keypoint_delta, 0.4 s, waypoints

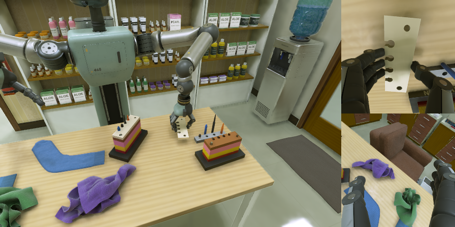R -477 318 482, 61 50 -62, -50 -36 -78, 126, tips 0 -75 145, 23 74 147, 0 74 147, -23 74 147. L 64 623 752, -2 100 0, 100 2 7, 47, tips 0 33 144, 23 -32 146, 0 -32 146, -23 -32 146. Base. Camera 1481, 1 58 81, 100 -1 0

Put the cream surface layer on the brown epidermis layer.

R500500500500500500500500500 L536419466483499482518500526t500483496i500510498m500510498r500510498 B500500500
